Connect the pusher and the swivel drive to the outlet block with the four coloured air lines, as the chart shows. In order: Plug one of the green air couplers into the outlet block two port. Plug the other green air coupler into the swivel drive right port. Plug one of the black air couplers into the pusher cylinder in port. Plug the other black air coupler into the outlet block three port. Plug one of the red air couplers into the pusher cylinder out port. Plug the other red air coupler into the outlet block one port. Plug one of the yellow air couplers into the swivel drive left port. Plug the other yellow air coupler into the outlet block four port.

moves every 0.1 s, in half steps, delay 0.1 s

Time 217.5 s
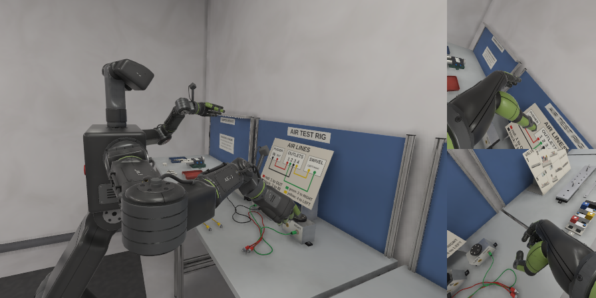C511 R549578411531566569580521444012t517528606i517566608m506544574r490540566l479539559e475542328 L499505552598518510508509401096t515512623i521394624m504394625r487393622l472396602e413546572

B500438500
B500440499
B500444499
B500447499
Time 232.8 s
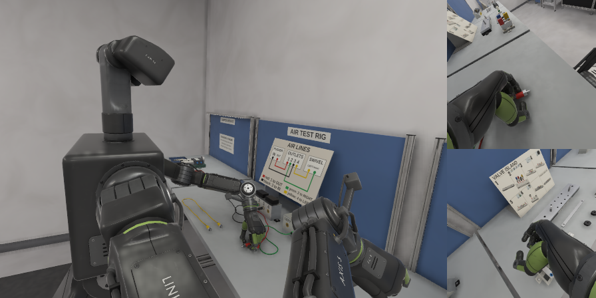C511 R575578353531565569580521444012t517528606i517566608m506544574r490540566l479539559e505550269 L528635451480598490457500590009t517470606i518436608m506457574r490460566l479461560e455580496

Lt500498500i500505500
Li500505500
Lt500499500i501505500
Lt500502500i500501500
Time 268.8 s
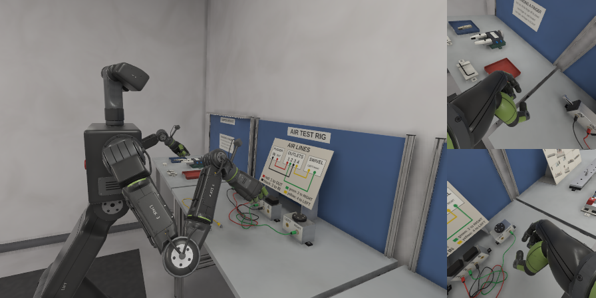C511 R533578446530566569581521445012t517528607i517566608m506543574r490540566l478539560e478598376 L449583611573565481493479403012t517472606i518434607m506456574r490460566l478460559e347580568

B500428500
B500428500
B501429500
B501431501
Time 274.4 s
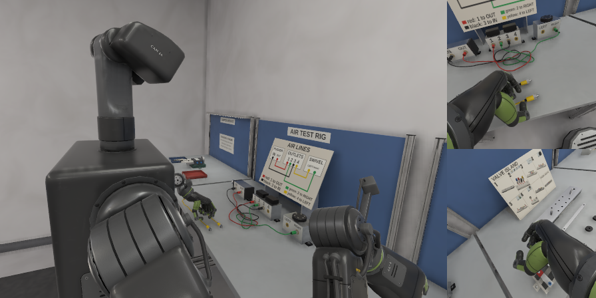C511 R580578348530565570581521445012t517528607i517566608m506543574r490540566l478539560e526597281 L486627484522590462414500449012t517472606i518434607m506456574r490460566l478460559e387592456

L511536489
L505528495
L502520499
L499512502
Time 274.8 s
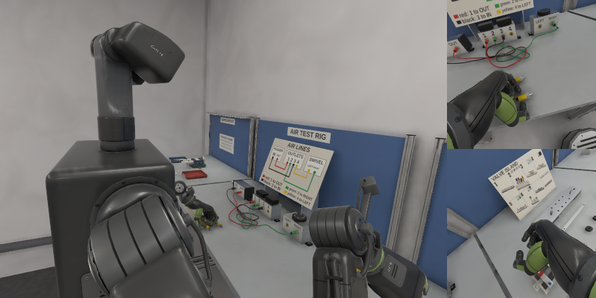C511 R580578348530565569581521445012t517528607i517566608m506543574r490540566l478539560e526597281 L488634481522590462414500449012t517472606i518434607m506456574r490460566l478460559e389595454

hold
Lt500500501
L501504502i499500501
hold
Lt500495500i500505500
hold
Li501505500
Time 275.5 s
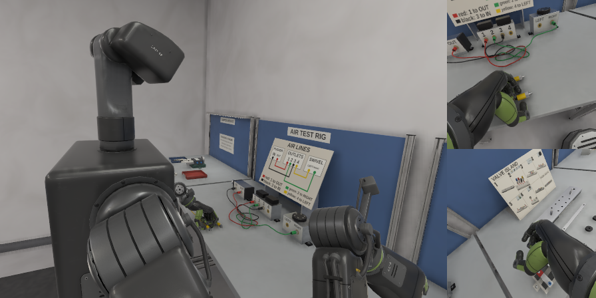C511 R580578348530565570581521445012t517528607i517566608m506543574r490540566l478539560e526597281 L489635480523590462414500449011t518472606i517435608m506456574r490460566l478460559e389595454

Li501505500
hold
Lt499502500i500505500
Lt500502500i499500500
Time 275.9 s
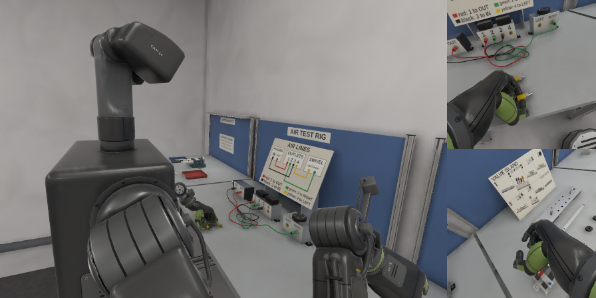C511 R580578348530565570581521445012t517528607i517567608m506543574r490540566l478539560e526597281 L489635480523590462414500449004t518467606i519441608m506456574r490460566l478460559e389595454

Lt500498499i500503499m500500499r500500499l501500499
Lt501492497i501505497m500500497r500500497l501500497
Lt501491496i502508495
Lm500500497r500500497
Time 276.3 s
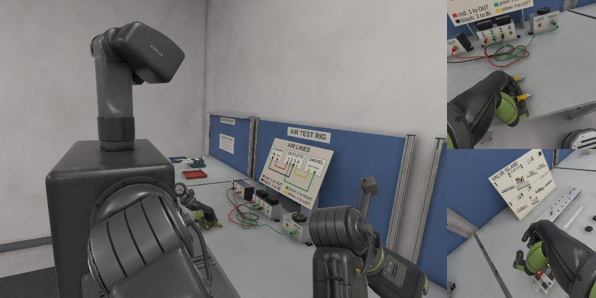C511 R580578348530565570581521445012t517528607i517566608m506543574r490540566l478539560e526597281 L489635480523590462414500449002t518467605i519443607m506456573r490460565l479460558e389595454

Lt500495498i501506498m500500497r500500497l501500498
Lt500497500i500504500m500500497l501499498
Li500504499m500500497r500500497l500500498
Lt500496498i501505498m500500497r500500497l500500498
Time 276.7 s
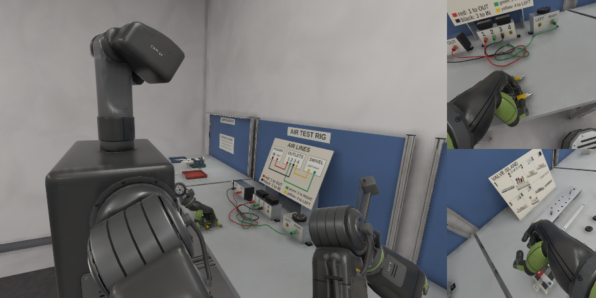C511 R580578348530565570581521445012t517528607i517566608m506543574r490540566l478539560e526597281 L488635480522590462414500449001t518466605i519443607m506456569r490460561l479460555e389595454

L499496502t500494497i501507497m500500497l500500498
L501482502t500493496i501508496m500500497r500499498l500499498
L512458503498496499500t500494497i501507497m500500497r500499498l500499498
L527438499494488500500t500497498i500504498
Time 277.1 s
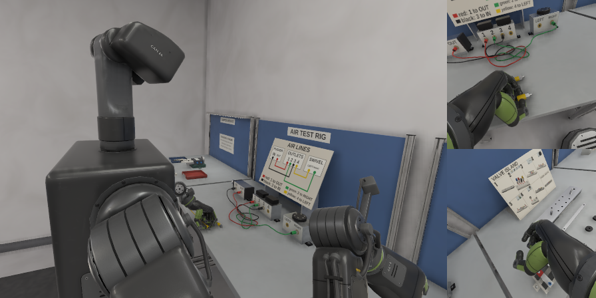C511 R580578348530565569581521445012t517528607i517567608m506543574r490540566l478539560e526597281 L488634480522590462414500449001t518466606i519443607m506456565r490460558l479460553e389595454

L551438495486474498500m500499498r500499499l500499499
L576454493478460498500i501504498
L594470490472452497500t500496498i501505497r499498499
L600474489470450496500t500495498i501506497
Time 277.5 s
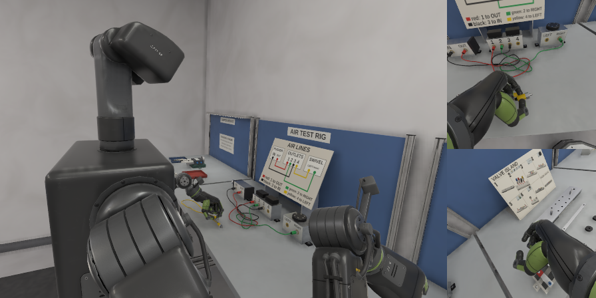C511 R580578348530565569581521445012t517528607i517566608m506543574r490540566l478539560e526597281 L499622479530586458425495435002t518466606i518443608m506456563r490459557l478458551e396596458

L598478489470448496500t500494497i501507496
L596480488471448499500t501493496i501508496
L595486486473448501500t502492496i502509496
L594494488472448503500
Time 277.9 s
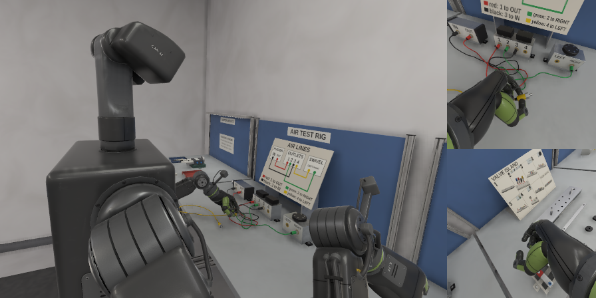C511 R580578348530565569581521445012t517528607i517567608m506543574r490540566l478539560e526597281 L521616476548575455453479414001t517466606i519443607m506455563r490458556l478458551e417605458

L594502488474448505500
L592510487475448510500i501509495
L588520488476448514500
L584532489475450518500
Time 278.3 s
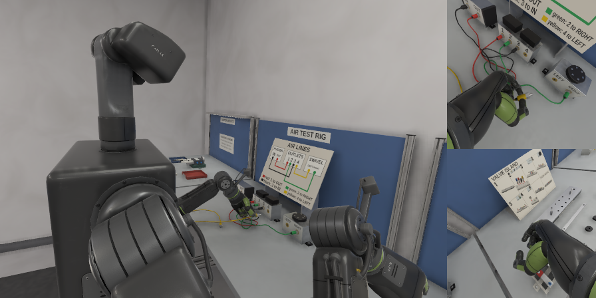C511 R580578348530565569581521445012t517528607i517566608m506543574r490540566l478539560e526597281 L541616473561569462489460409001t518466606i519444607m506455563r490458556l478458551e443610452

L577538489476454521500
L571538490478458521500e596462482
L556532492483466518500e572458501
L535522499488478513500t501489495i502510495e547466504
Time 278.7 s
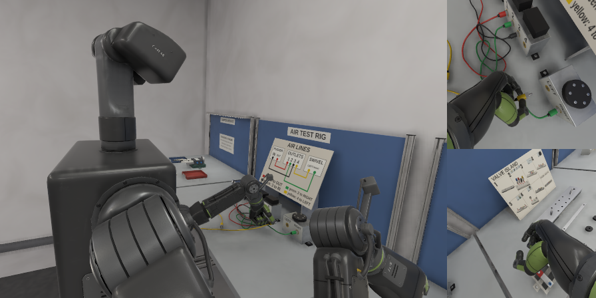C511 R581578348530565569581521445012t517528607i517566608m506543574r490540566l478539560e526597281 L559623470563572470525445421001t518466606i519444607m506455563r490458556l478458551e466605445

L518512501494488507500e527480501
Lt500491496i501508496
L500500500500498500500t500494498i501506498r500499499
Lt500495498i501505498
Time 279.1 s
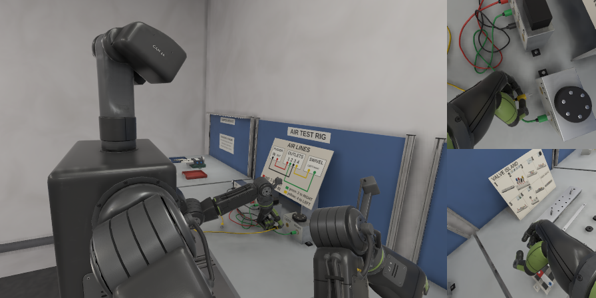C511 R581578349530565569581521445012t517528607i517566608m506543574r490540566l478539560e526597281 L564626470561574473538443427001t518466606i519444608m506455563r490458556l478458551e473600446

L499500502
hold
hold
L498498501
hold
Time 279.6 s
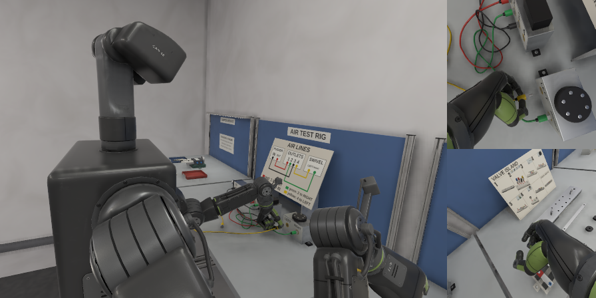C511 R581578349530565570581521445012t517528607i517566608m506543574r490540566l478539560e526597281 L564626470561575473538443427002t517466607i519443608m506455563r490457556l478458551e473600446

L498500501
hold
hold
L503500505498498501500
L508500508497496503500e512484509
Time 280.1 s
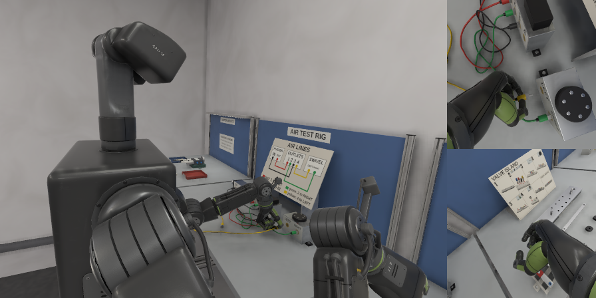C511 R581578349530565569581521445012t517528607i517567608m506543574r490540566l478539560e526597281 L564626470561575473538443427002t517466607i519443608m506455563r490457556l478458551e473600446

L516500510499496504500e519476513
L519500513499496504500e522474512
L519498513
L514498510
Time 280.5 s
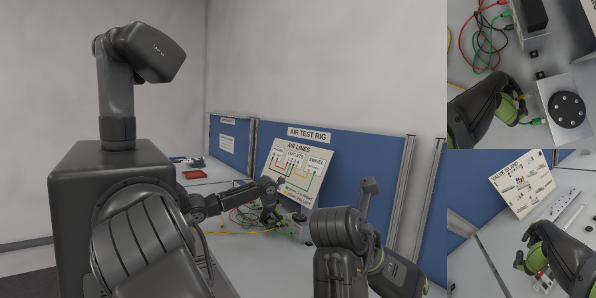C511 R581578349530565569581521445012t517528607i517567608m506543574r490540566l478539560e526597281 L567626472560576474542443429002t517466607i519443608m506455563r490457556l478458551e476596448

L511498507
L509500506
hold
Lt502494497i501506497
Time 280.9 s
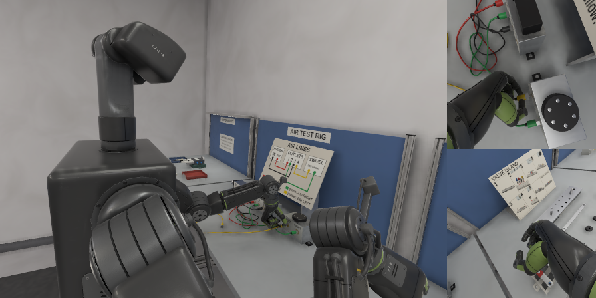C511 R581578349530565569581521445012t517528607i517566608m506543574r490540566l478539560e526597281 L569626473560576474542443429002t516466607i519443608m506455563r490457556l478458551e478593449

Lt502493497i501507497
Lt502492496i501508496
Lt502489494i502510494r500500501
L505498503t503484491i503515490m500500501
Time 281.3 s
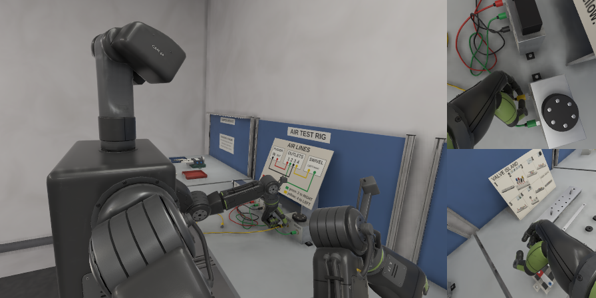C511 R581578349530565570581521445012t517528607i517566608m506543574r490540566l478539560e526597281 L569626473560576474542443429002t516466606i518444608m506455563r490457556l478458551e478593449

L507498504t504480488i504518488
L512496503
L515496504r500500499
L517496507m500500499
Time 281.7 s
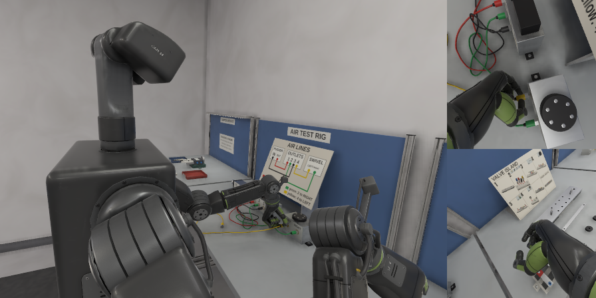C511 R580578349530565570581521445012t517528607i517567608m506543574r490540566l478539560e526597281 L570626473559576474542443430001t516465606i519444608m506455563r490457557l478458551e479592449

L519496507
L517492507
L517492507
L514496504
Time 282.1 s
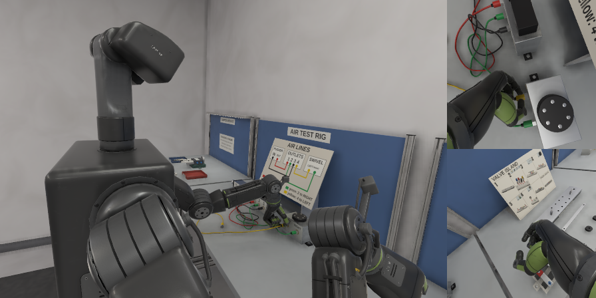C511 R580578349530565570581521445012t517528607i517566608m506543574r490540566l478539560e526597281 L571626474559576474542443430000t515465606i519444608m506455563r490457556l478458551e481591448

L512498503
L511498505
L511498507
L505498505
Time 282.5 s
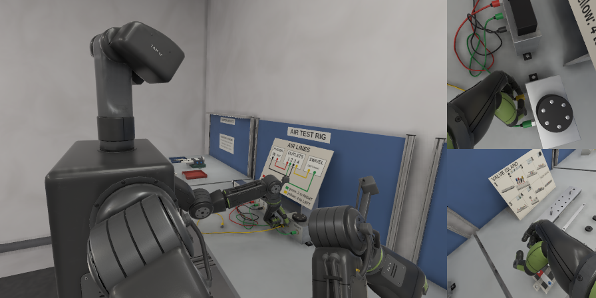C511 R580578348530565570581521445012t517528607i517567608m506543574r490540566l478539560e526597281 L571626474559576474542443430000t515465606i519444608m506455562r490457556l478458551e481591448

L501500502
L499500502
L498500501
hold
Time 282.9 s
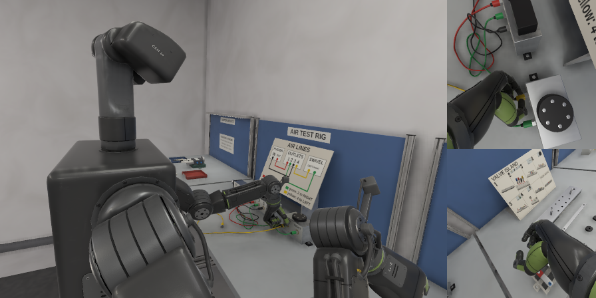C511 R581578348530565569581521445012t517528607i517567608m506543574r490540566l478539560e526597281 L571626474560576474542443429000t516465606i519444608m506455562r490457556l478458551e480592448

hold
Lt503483490i503516490
Lt502488493i502511493m500500503r500501502l500501501
Lt502498499i500499498m500501506r500501504l501502505
Lt501506501i498492500m500499508r500503507
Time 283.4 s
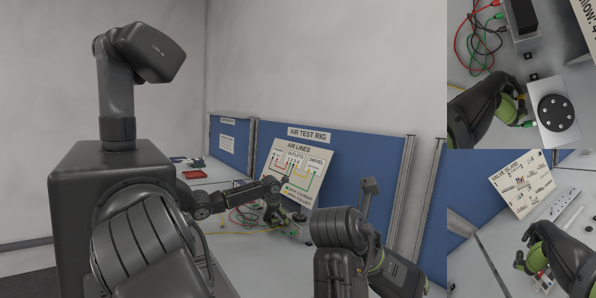C511 R581578348530565569581521445012t517528607i517566608m506543574r490540566l478539560e526597281 L571626474559576474542443429001t517465606i522444608m506456564r490458557l478459552e480592448

L501496504t500507502i495490500m500500506r500502508l501502507
Lt500509502i497491500m500500506
Lt500504500i498496500m500501504
Lt500501499
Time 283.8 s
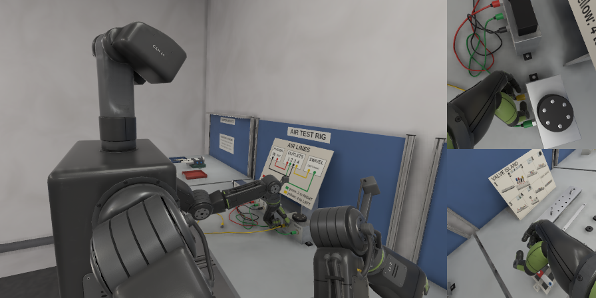C511 R581578349530565569581521445012t517528607i517566608m506543574r490540566l478539560e526597281 L571626474560576474542443429013t517473608i517433608m506456572r490460565l479461559e480592448

L498498501i500501500
L493488504t500499499
L483474508
L467458514503510497500
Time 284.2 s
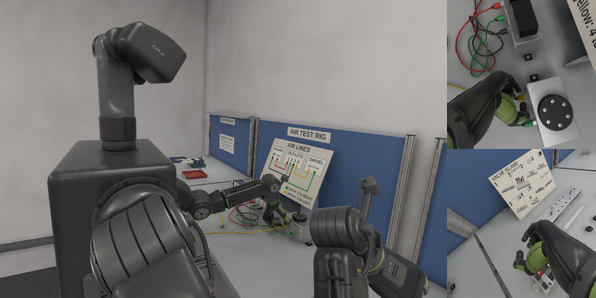C511 R581578349530565569581521445012t517528607i517566608m506543574r490540566l478539560e526597281 L570624474560576474542443429013t517473606i517433608m506456574r490460566l479461559e480592449

L454450519505522491500
L444460524508536486500
L443476528511546482500
L443484528514550479500e412522543
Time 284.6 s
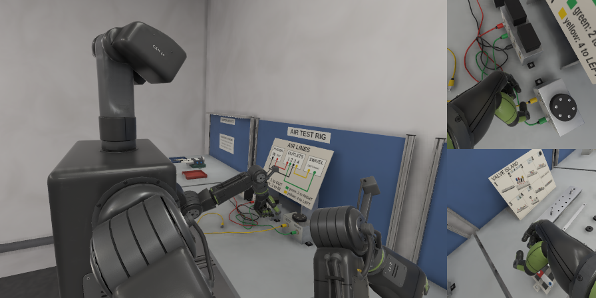C511 R581578349530565570581521445012t517528607i517566608m506543574r490540566l478539560e526597281 L560615478560573466523444420013t517472606i517434608m506456574r490460566l479461559e470596455

L445486527512552478500
L445486527512552478500
L447486527512552478500
L445490527513552481500
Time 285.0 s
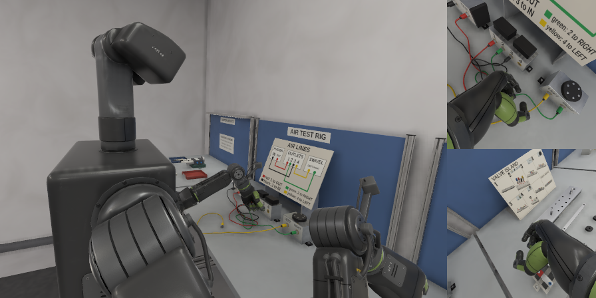C511 R580578349530565570581521445012t517528607i517566608m506543574r490540566l478539560e526598281 L548612483555568452482453414012t517472606i517434608m506456574r490460566l479461559e451599463

L445492527515552481500
L448494525515552481500
L448498523515552483500
L449504522516554486500
